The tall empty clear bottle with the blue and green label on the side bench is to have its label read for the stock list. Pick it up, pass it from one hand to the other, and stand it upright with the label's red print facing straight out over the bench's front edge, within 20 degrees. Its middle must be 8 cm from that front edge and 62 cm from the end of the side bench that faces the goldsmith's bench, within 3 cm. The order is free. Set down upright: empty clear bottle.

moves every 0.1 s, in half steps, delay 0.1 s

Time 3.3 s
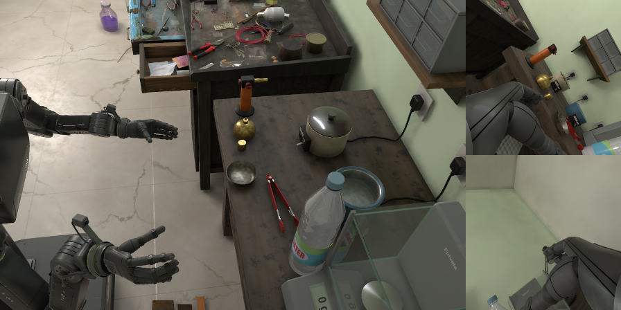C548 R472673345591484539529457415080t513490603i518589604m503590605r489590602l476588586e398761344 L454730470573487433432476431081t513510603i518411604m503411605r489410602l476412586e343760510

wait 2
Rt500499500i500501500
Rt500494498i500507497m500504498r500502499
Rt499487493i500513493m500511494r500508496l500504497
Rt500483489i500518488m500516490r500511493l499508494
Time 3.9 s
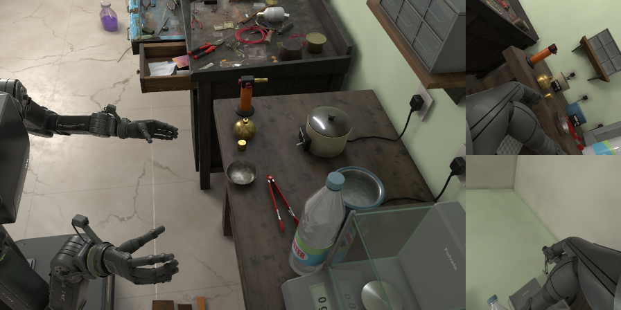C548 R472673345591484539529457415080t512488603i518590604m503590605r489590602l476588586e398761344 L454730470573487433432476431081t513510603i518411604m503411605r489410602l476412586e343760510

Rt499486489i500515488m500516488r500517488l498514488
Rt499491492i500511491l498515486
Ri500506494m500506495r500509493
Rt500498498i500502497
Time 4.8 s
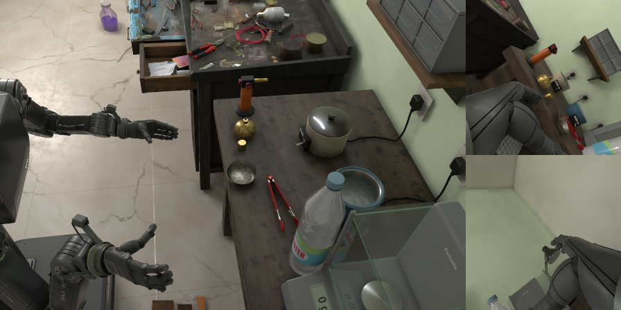C548 R472673345591484539529457415080t513469589i518610590m503611591r489611588l474604572e398761344 L454730470573487433432476431081t513513602i518408603m503408604r489409602l476412586e343760510

Lt499515489i500485488m500484489r500483488l498486488
Lt499509492m500489492l498485486
Lm500494495r500491493
Lr500496497
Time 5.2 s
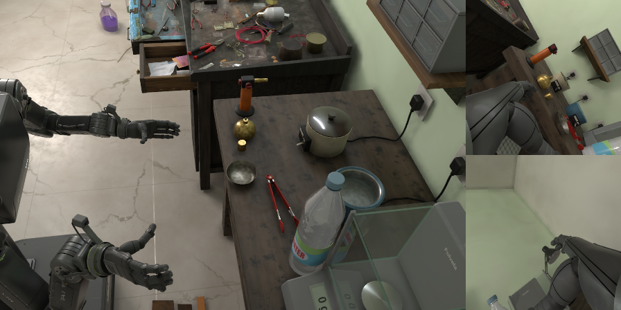C548 R472673345591484539529457415080t513469589i518610590m503611591r489611587l474604572e398761344 L454730470573487433432476431081t512530591i518392591m503392593r489393591l475400576e343760510

Ll499498497
R506500502t499505506i500495505m500494505r500494505l502495505 L504492495t501495504i500505504m500505504r500505504l501504505
R519504509t500510509i500489508m500489508r500489509 L515480489503500500500t501490508
R538508514500500503500t500507507i500498502m500498501r500494505l501498503 L534464479506502500500t501491507i500505504m500505504r500505504l502505505
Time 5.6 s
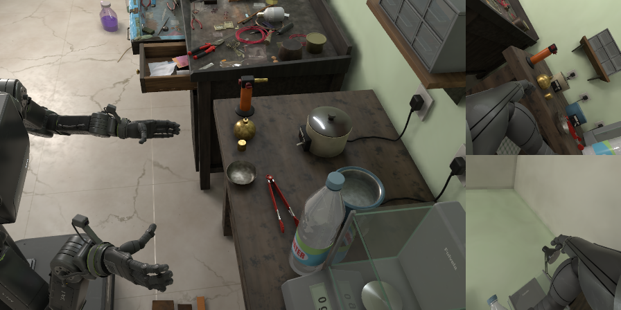C548 R473673346591484539529457415080t513471592i518608592m503608594r489608590l476601575e399761345 L454730469573487433432476431081t512529591i518393592m503392593r489392590l475398574e344760510

R555510522503502508500t500498498i500498501m500499501r500499501l500498502 L552448471511504499500t501499501i500504504m500505504r500505504l501503503
R573512529507504514500t500498499i500497503m500497503r500497502 L570436463514504499500t500502498i500504503m500505503r500504503
R586514538509504523500t500500499m500495504e559470538 L583428453518506500500t500501499i500504503l500501501e643474500
R595516540512506532500t500503502i500496503e567458527 L595428445520506501500t500498501m500502501e652464489
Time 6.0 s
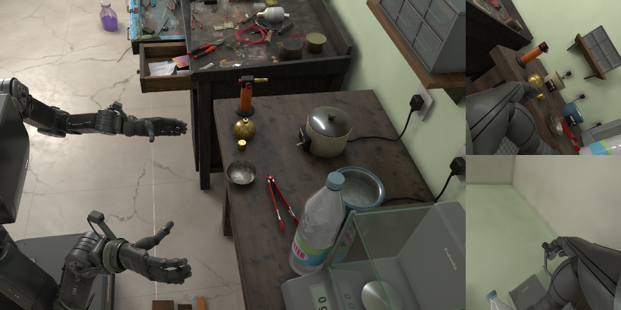C548 R480675348592487538530459414080t513474594i518603595m503604596r489603594l476598578e403759349 L461723465572490431431479431081t513525595i518397596m503398598r489397595l476401577e356760510

R596516539514508536500t500504502m500498501e571448522 L602428440521506500500t500497502e653454482
R595516537515508537500t500503502e572442515 L608434437523506501500t500499501i500502501
R593514539515508537500t500503502i500498501m500498501e571438522 L609440436523506501500t500495502i500504502m500502501
R592512538514508539500t500500501i500500499m500499500e570432532 L612448433523508501500t500500499i500501500m500499500
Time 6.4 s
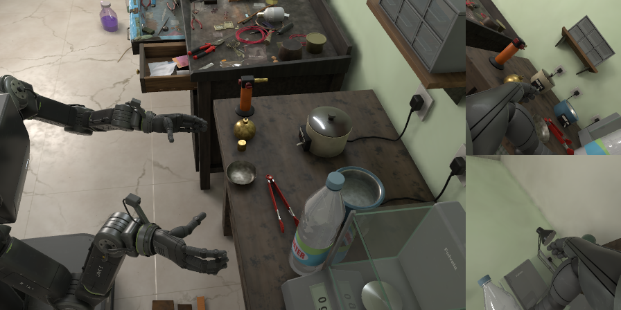C548 R496678355594501534533471410080t513478597i518599598m503600599r489600596l476597579e414752354 L478713456570498428429487431081t513522597i518400598m503399598r489398595l476402578e380754507

R592512538514508539500t500500501e567428545 L614454433523508501500t500501500i500499499m500499500
R590512536514508539500m500501500e561426548 L613464434521506500500t500502500m500499500
R586512535514508536500i500501500m500501500e556426549 L610470437520506499500
R579510531512506532500e548430542 L599478441516504500500i500499500
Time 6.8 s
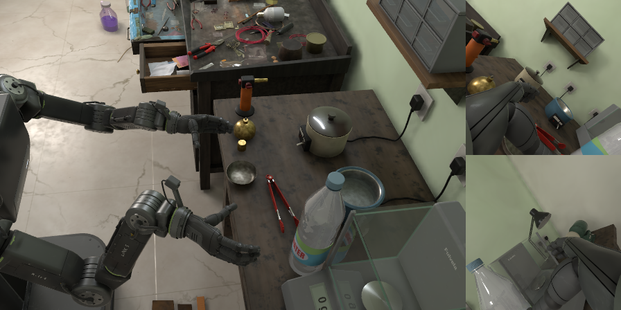C548 R514682361593520531534488407080t513479598i518599598m503600600r489600596l476597579e427739362 L498705444566509426426496433081t513522597i518401598m503399599r489398595l476402578e403741497

R569508528510506525500e539436534 L587484449511502499500
R558504521507504519500 L572492457507502501500
R545502518505504515500t500500499 L556496466
R532502512504502511500 L538498478
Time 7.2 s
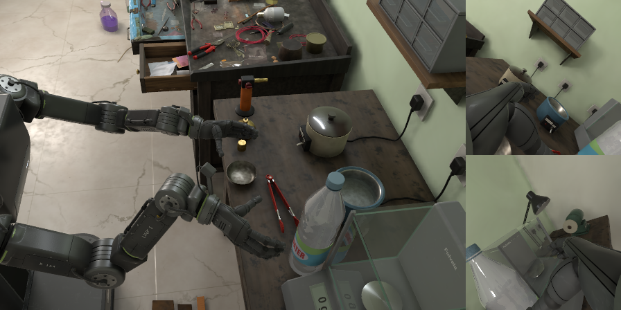C548 R525683365590531529532497405080t513479598i518600598m503600600r489600596l476597579e432729366 L513703436565513425424500434081t513522597i518400598m503399599r489398595l476402578e412733489

L520498486
hold
hold
hold
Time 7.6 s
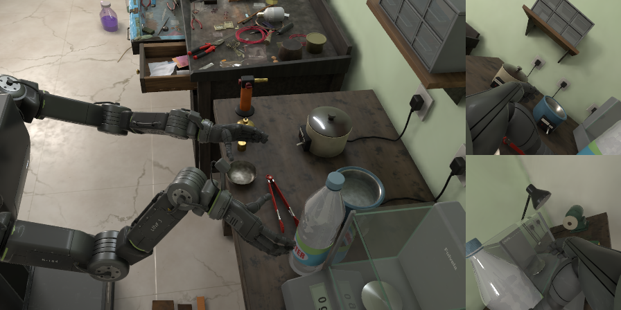C548 R529684367589534529531500405080t513479597i518600598m503600600r489600596l476597579e433727367 L517703433565514425424500435081t513522597i518400598m503399599r489398595l476402578e414732487

hold
hold
hold
R497496500 L496498502
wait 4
R511498509501506498500
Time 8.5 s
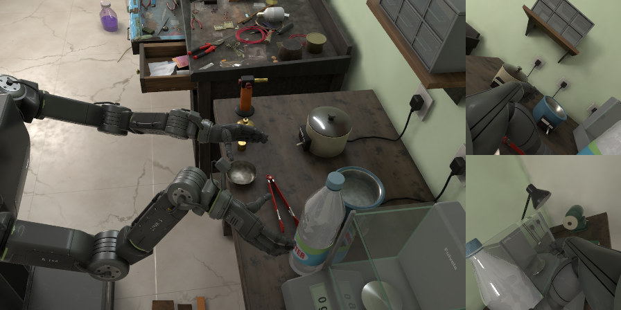C548 R529684367589534529531500405080t513479597i518600598m503600600r489600596l476597579e433727367 L516703433565514425424500435081t513522597i518400598m503399599r489398595l476402578e414732487

R527500521501512498500
R548500534500520500500
R562502541500524500500t500502501i500497501m500498501r500498501l500498501
R571500540500524500500t500503501
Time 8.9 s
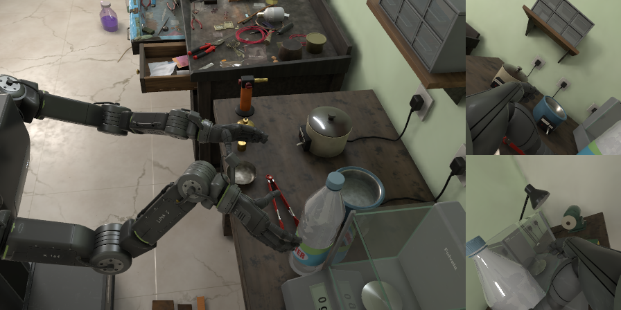C548 R536684370591534521523500403080t513479598i518599598m503600600r489600597l476596579e435721372 L516703433565514425424500434081t513522597i518400598m503399599r489398595l476402578e414732487

R575500533500520500500t500501501i500498502m500498502r500498501l500498501
R570500524498512499500t500504502i500497502m500496502r500497502l500498502
R559500514i500496503m500495503r500496503l500495504
R546500508t500503502i500494504m500494503r500496503l500495505 L497498500
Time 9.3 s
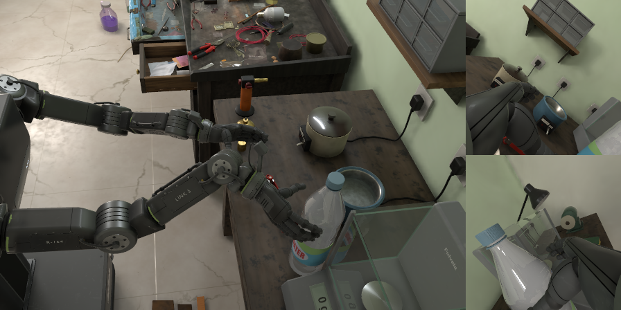C548 R548684375593534513514500401080t513483600i518595601m503595602r489596599l476593582e438706377 L516703433565514425424500434081t513522597i518400598m503399599r489398595l476402578e414732487

R533500505t500502502i500495503m500495503r500495503l500495504
R517500502t500502501i500493503m500495502r500494502l500495503
Rt500504502i500494502m500495501r500494501l500495503
Rt500507503i500495502m500495501r500495501
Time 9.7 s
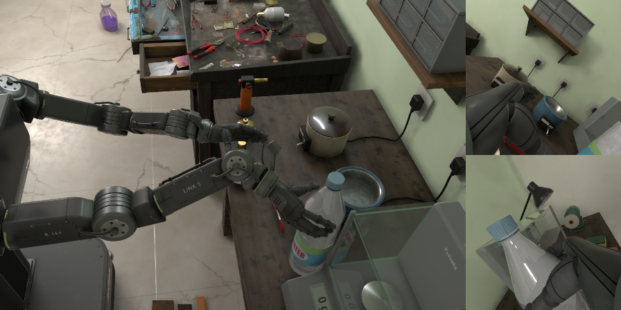C548 R552685375593534513514500401080t513486601i518589604m503590605r490590602l476587586e439698378 L516703434565514425424500434081t513522597i518400598m503399599r489398595l476402578e414732487

Rt500505502i500497501m500495500r500494500l500499500
Rt500505502i500494500m500495500r500494500l500499500
Rt500503501i500496500m500496500r500495500l500501500
R496498499t500498500i500497500m500501500r500498500l500502499
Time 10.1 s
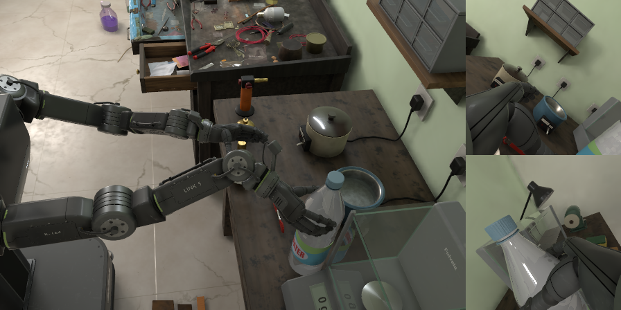C548 R552685375593534513514500401079t513490604i517581606m503584605r490583602l476585587e439697378 L516703434565514425424500434081t513522597i518400598m503399599r489398595l476402578e414732487

Ri500496500m500501500r500500501
hold
hold
Rt500509502i500501500m500499500r500501500l500498502
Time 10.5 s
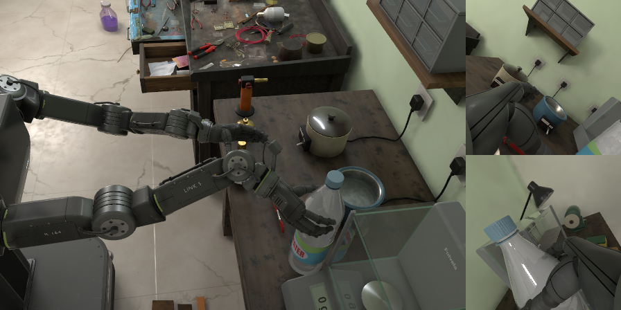C548 R553685375593534513514500401080t513488603i517578606m503585605r490583603l476586586e439697378 L516703434565514425424500434081t513522597i518400598m503399599r489398595l476402578e414732487

Rt500514503i500499500m500498500l500493504
Rt500517503i500495500m500497500l501492504
Ri500491501m500496500r500499500
Rt499513502i500490501m500494500l500497501
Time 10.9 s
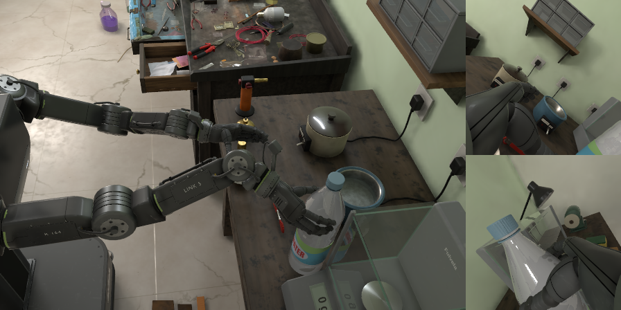C548 R553685375593534513514500401075t513495604i517580605m503585605r489585602l477580590e439697378 L516703434565514425424500435081t513522597i518400598m503399599r489398595l476402578e414732487

R493500499r500498500
Rr500498500
Rr500499500
hold
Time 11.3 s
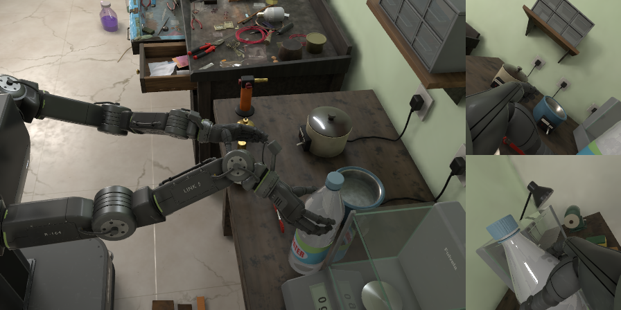C548 R552685375593534513514500401073t513495605i518578605m503583605r490583602l477577591e439697378 L516703434565514425424500435081t513522597i518400598m503399599r489398595l476402578e414732487

hold
R486486501
R476472506
R462454522e499512502
R450442542500498500500e499508504
